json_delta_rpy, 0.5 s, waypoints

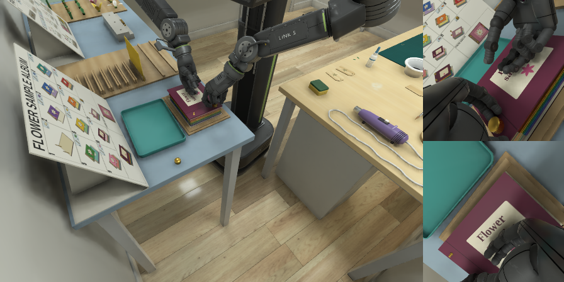R 447 166 886, 22 95 -22, -5 -21 -98, 18, tips 13 24 105, 20 55 105, 5 55 105, -8 34 56, -18 33 50. L 419 243 859, -3 1 -100, -89 46 3, 27, tips 11 -20 104, 20 -60 105, 5 -60 105, -8 -35 51, -18 -34 46. Base. Camera 836 664 1368, -44 -46 -77, -73 68 1

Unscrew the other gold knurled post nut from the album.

{"right": {"position": {"x": 0.7, "y": -0.9, "z": -4.9}, "rotation": {"roll": 0.4, "pitch": 0.2, "yaw": -0.2}, "grip": 0.29, "thumb": {"thumb_x": 0.1, "thumb_y": 0.1, "thumb_z": 0.0}, "index": {"index_x": 0.0, "index_y": -0.5, "index_z": 0.2}, "middle": {"middle_x": 0.8, "middle_y": 9.3, "middle_z": 0.9}, "ring": {"ring_x": -0.1, "ring_y": 0.1, "ring_z": -0.8}, "little": {"little_x": -0.6, "little_y": 0.2, "little_z": -0.2}}, "left": {"position": {"x": 5.6, "y": 3.0, "z": 0.0}, "rotation": {"roll": -0.6, "pitch": -1.3, "yaw": -45.0}, "grip": 0.37, "thumb": {"thumb_x": 1.7, "thumb_y": 0.2, "thumb_z": 0.2}, "index": {"index_x": -0.1, "index_y": -3.8, "index_z": 0.5}, "middle": {"middle_x": 0.1, "middle_y": -1.3, "middle_z": 0.3}, "ring": {"ring_x": 0.1, "ring_y": 0.3, "ring_z": 3.4}, "little": {"little_x": 0.9, "little_y": 1.1, "little_z": 3.6}}, "base": {"forward": 0.0, "left": 0.1, "turn_left": 0.0}}
